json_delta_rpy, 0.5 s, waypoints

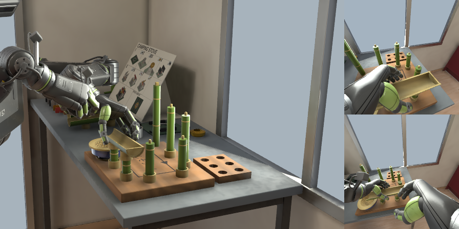R 384 -257 246, -4 64 -77, 100 6 0, 34, tips 15 22 125, 24 71 126, 6 71 126, -10 40 66, -21 39 59. L 469 -130 133, 28 -50 -82, -87 -50 1, 71, tips 14 -4 125, 21 -90 126, 4 -89 125, -13 -90 121, -28 -91 109. Base. Camera 699 -1471 582, -6 96 -27, 100 7 2

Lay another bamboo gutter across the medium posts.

{"right": {"position": {"x": 0.1, "y": 0.2, "z": 0.3}, "grip": 0.36, "thumb": {"thumb_x": -0.1, "thumb_y": -1.0, "thumb_z": 0.7}, "index": {"index_x": 0.0, "index_y": 0.1, "index_z": 0.0}, "middle": {"middle_x": -0.5, "middle_y": 0.1, "middle_z": -0.1}, "ring": {"ring_x": 0.0, "ring_y": 0.1, "ring_z": -0.2}, "little": {"little_x": -0.5, "little_y": 0.0, "little_z": -0.1}}, "left": {"position": {"x": -7.6, "y": 23.9, "z": 34.4}, "thumb": {"thumb_x": 0.1, "thumb_y": -0.1, "thumb_z": 0.0}, "index": {"index_x": -0.1, "index_y": -0.9, "index_z": -0.2}, "middle": {"middle_x": 0.0, "middle_y": -0.2, "middle_z": 0.0}, "ring": {"ring_x": 0.0, "ring_y": -0.2, "ring_z": 0.0}, "little": {"little_x": 0.4, "little_y": -0.5, "little_z": 0.0}}, "base": {"forward": 0.1, "left": 0.3, "turn_left": 0.0}}
